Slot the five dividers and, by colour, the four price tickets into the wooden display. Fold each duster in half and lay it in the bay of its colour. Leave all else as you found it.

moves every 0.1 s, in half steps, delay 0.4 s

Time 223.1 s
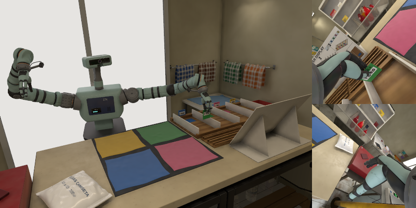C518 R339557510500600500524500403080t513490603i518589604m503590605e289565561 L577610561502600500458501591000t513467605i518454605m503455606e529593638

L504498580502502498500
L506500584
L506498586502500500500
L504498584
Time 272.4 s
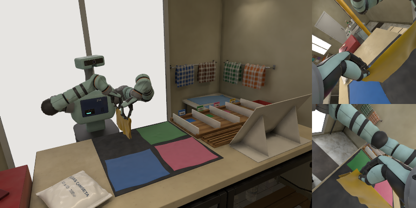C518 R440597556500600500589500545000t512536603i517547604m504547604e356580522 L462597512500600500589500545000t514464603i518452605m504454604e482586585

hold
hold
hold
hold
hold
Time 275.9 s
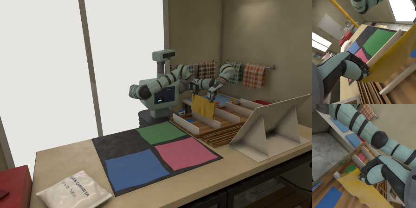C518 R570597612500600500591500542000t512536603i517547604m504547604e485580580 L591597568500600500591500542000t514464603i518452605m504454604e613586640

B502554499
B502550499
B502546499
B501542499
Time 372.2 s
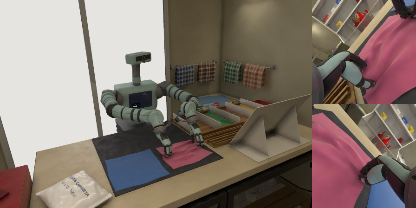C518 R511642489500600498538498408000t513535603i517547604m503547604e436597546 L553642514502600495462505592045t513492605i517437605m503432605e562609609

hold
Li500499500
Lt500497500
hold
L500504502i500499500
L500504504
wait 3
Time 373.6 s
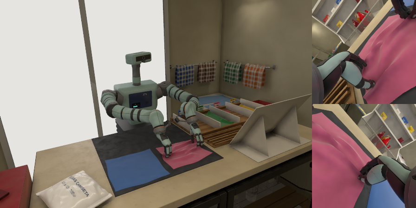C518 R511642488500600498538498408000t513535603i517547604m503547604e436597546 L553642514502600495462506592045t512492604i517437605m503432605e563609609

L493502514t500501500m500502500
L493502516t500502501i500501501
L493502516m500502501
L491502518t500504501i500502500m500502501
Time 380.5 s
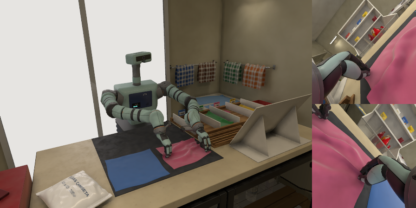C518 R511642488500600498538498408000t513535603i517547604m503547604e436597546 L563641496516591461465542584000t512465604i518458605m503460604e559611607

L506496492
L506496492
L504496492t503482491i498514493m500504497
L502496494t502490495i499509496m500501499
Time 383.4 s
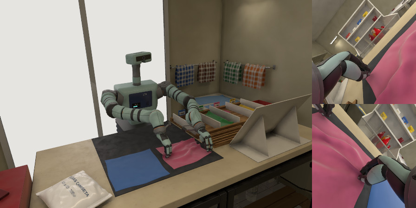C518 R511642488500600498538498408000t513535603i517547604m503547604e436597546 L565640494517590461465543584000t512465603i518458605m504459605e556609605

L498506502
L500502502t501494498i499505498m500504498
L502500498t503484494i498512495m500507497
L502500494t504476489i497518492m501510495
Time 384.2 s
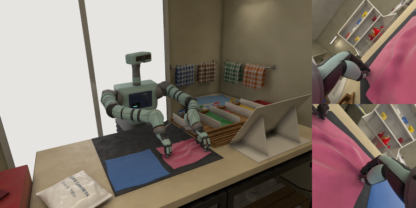C518 R511642489500600498538498408000t513535603i517547604m503547604e436597546 L563642497516591461465542584000t511462603i518459605m503461605e560612608

L506498492
L506498490
L506500490
L504500490
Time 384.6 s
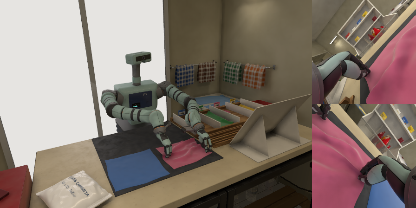C518 R511642488500600498538498408000t513535603i517547604m503547604e436597546 L564642495516591461466542584000t511460603i517462604m502462604e557611606

L506500490
L504500492
L504500494
L504498496
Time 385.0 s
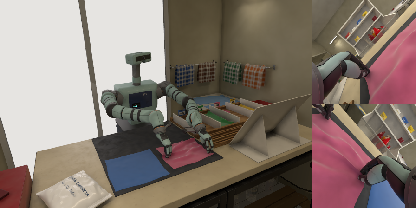C518 R511642488500600498538498408000t513535603i517547604m503547604e436597546 L566642492516591461465542584000t511460603i517462604m502462604e554610604

L504498496
L502500498
L500500502
L500500504
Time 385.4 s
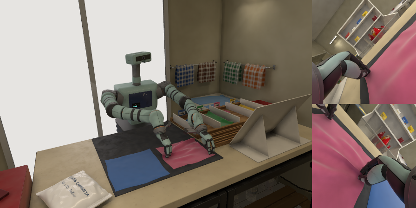C518 R511642489500600498538498408000t513535603i517547604m503547604e436597546 L567642490516591461466542584000t511460603i517462604m502462604e549608601

L500500504
hold
hold
hold
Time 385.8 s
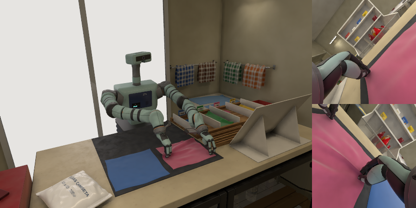C518 R511642489500600498538498408000t513535603i517547604m503547604e436597546 L568642489516591461465542584000t511460603i517462604m502462604e545607599

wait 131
L498492506t506475486i498517490m502509495
L498486508t507472482i497520488m502511494
L498482510502500500500t507472481i497521487m502512492
L497482512t506473482i497520488m502512493
L493480514504500502500t504485491i499508495m500501497
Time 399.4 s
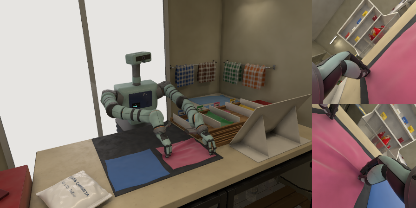C518 R511642488500600498538498408000t513535603i517547604m503547604e436597546 L568642488516591461465542584000t511460603i517462604m502462604e543607599

L491480516t501513501i501486502m499480502
L491480518506500502500t501532503i503467503m499472502
L489482520510500504500t502533503i502466503m500470502
L487480521510502504500t501526501i502477500m501485499
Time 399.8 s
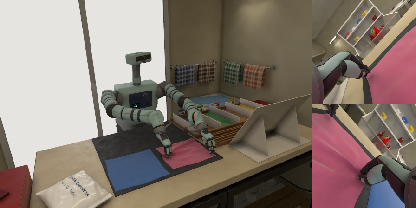C518 R511642488500600498538498408000t513535603i517547604m503547604e436597546 L568639489516591462465542584000t512458602i518462604m503462605e546606599

L487482525510502504500m501492498e516486503
L487488527512500505500i500498499
L485492527514500505500
L485494529514500507500t501500500i499501499
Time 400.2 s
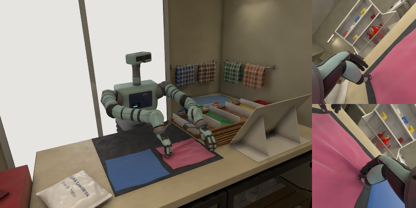C518 R511642488500600498538498408000t513535603i517547604m503547604e436597546 L566636491514593467464536586033t512482605i519436607m502436607e550605601

L483494531514500507500
L483494531512500505500t501500501
L485496531512500505500
L485496529512500505500
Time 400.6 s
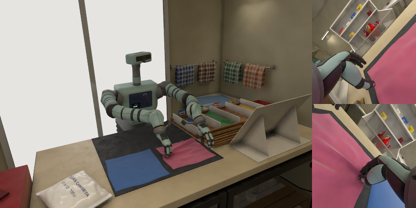C518 R511642488500600498538498408000t513535603i517547604m503547604e436597546 L563634496511596475464528589052t511493604i519428606m503429605e554602603

L485496527510500504500
L485502527508500504500
L487506525508500502500
L491510522506500502500
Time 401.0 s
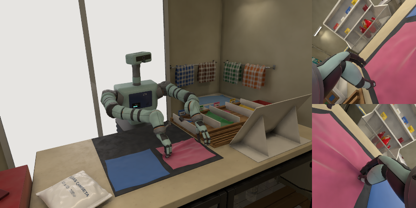C518 R511642488500600498538498408000t513535603i517547604m503547604e436597546 L559634503507598484463518591052t512493605i518429605m503428605e558602605

L493510516504500502500
L496510510
L496510508
L496510506
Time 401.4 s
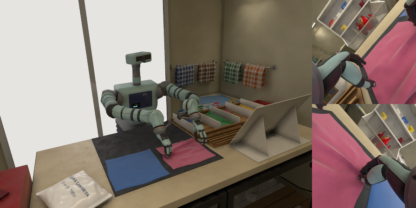C518 R511642488500600498538498408000t513535603i517547604m503547604e436597546 L556634508505599490462511592052t512493605i518429605m503428605e560603607

L498512504
L500514504
L500514504
hold
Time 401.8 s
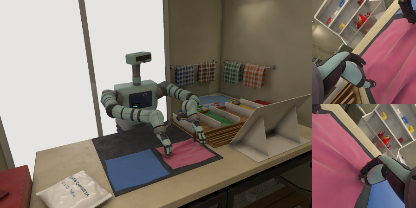C518 R511642488500600498538498408000t513535603i517547604m503547604e436597546 L555637510504600492462509592052t512493605i518429605m503428605e562605608

L498500502
L498500502
hold
hold
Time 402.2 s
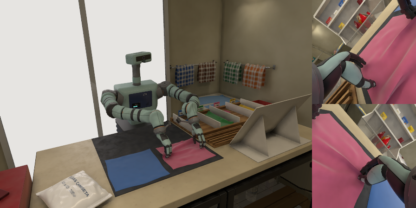C518 R511642488500600498538498408000t513535603i517547604m503547604e436597546 L555641510504600492462509592052t512493605i518429605m503428605e562607608

L500500500t501500499
L500498498
L500498498
L500498496
L502498494t501498500
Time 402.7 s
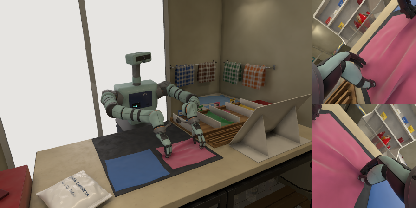C518 R511642488500600498538498408000t513535603i517547604m503547604e436597546 L555641510504600492462509592052t512493605i518429605m503428605e562607608

L504498492
L502498492t500497501
L502498492t500496501
L502498494
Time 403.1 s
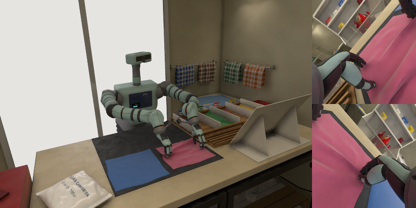C518 R511642488500600498538498408000t513535603i517547604m503547604e436597546 L556641509503600492462509592054t513495604i518429605m503428605e561606607

L502498496t500495500
L502498496t500495500
L502498498t500495500
L500498500
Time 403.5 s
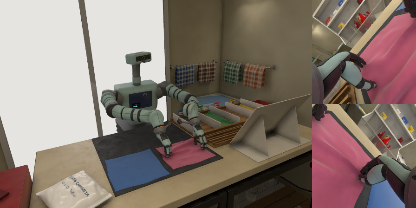C518 R511642488500600498538498408000t513535603i517547604m503547604e436597546 L556641507503600492462509592054t513496604i518429605m503428605e558606606

hold
hold
L498490506502500500500
L498480508t500495500i500503500m500503500
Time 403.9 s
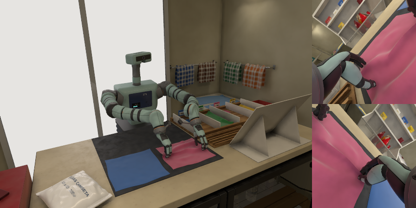C518 R511642488500600498538498408000t513535603i517547604m503547604e436597546 L557641506503600492462509592052t513493604i518429605m503428605e557605605

L498474508504500502500t500495500i500506500m500505500
L496474508506500502500t500496500
L496482510508500502500t500496500i500505500m500505500
L495488512508500502500i500502500m500501500
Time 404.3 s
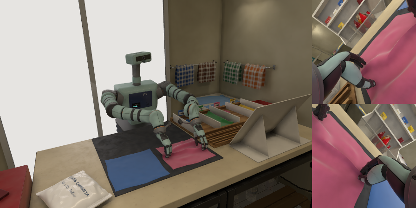C518 R511642488500600498538498408000t513535603i517547604m503547604e436597546 L557641506503600493462508592050t513491605i518429605m503428605e557605605

L495492512508500502500t501486498i499509499m500505499
L496498510508500504500t500498500i500501500m500501500
L496504508506500502500t501487497i500509499m500506499
L498506506504500500500t499506501i500497501m500500501
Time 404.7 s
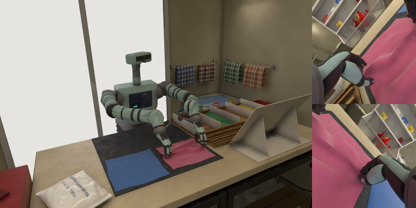C518 R511642488500600498538498408000t513535603i517547604m503547604e436597546 L557637507502600497462503592040t513486605i518435605m503433605e556602604

L500508504
L498510504
L498512504i500498500
L500510504
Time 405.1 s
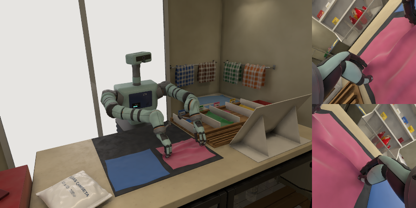C518 R511642488500600498538498408000t513535603i517547604m503547604e436597546 L556637509499600503462497593027t513478604i518440605m503437605e555601603

L500510504
L498510504
hold
L498500504
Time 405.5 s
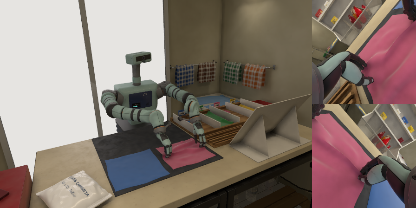C518 R511642488500600498538498408000t513535603i517547604m503547604e436597546 L556639509499600503462497592034t512484605i517437606m503437606e554603603

hold
Lm501501500
hold
L498498506502500502500
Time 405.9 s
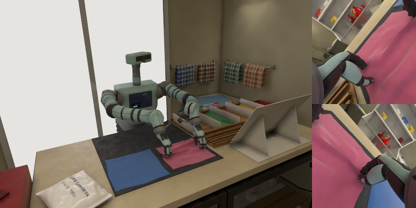C518 R511642488500600498538498408000t513535603i517547604m503547604e436597546 L556642509499600503462497592035t512484605i518437605m503436605e554604603

L496498508
L496498510
L495500512
L495500514m500501499
L495500516m500502499
L493498516m500503499
